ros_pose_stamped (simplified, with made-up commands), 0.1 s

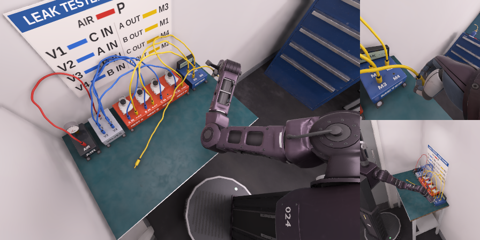R 274 -607 912, 31 -15 -94, -30 -95 5, 0, tips 14 30 89, 15 49 92, 5 36 56, -8 34 51, -17 32 47. Base. Camera 353 -13 1525, 5 -45 -89, -98 -19 4
pose: {position: {x: 0.2741, y: -0.6072, z: 0.9121}, orientation: {x: 0.974, y: -0.143, z: 0.168, w: 0.051}}
gripper: {position: 0.0002}
thumb: {thumb_x: 0.0139, thumb_y: 0.0297, thumb_z: 0.0895}
index: {index_x: 0.0152, index_y: 0.0486, index_z: 0.0917}
middle: {middle_x: 0.0053, middle_y: 0.0363, middle_z: 0.0560}
ring: {ring_x: -0.0079, ring_y: 0.0335, ring_z: 0.0507}
little: {little_x: -0.0168, little_y: 0.0317, little_z: 0.0465}
base: {forward: 0.0000, left: 0.0000, turn_left: 0.000}

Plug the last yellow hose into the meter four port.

pose: {position: {x: 0.2843, y: -0.6170, z: 0.9103}, orientation: {x: 0.954, y: -0.174, z: 0.239, w: 0.059}}
gripper: {position: 0.0000}
thumb: {thumb_x: 0.0176, thumb_y: 0.0496, thumb_z: 0.0765}
index: {index_x: 0.0203, index_y: 0.0291, index_z: 0.0770}
middle: {middle_x: 0.0052, middle_y: 0.0364, middle_z: 0.0567}
ring: {ring_x: -0.0080, ring_y: 0.0337, ring_z: 0.0511}
little: {little_x: -0.0164, little_y: 0.0316, little_z: 0.0467}
base: {forward: -0.0001, left: 0.0002, turn_left: 0.000}
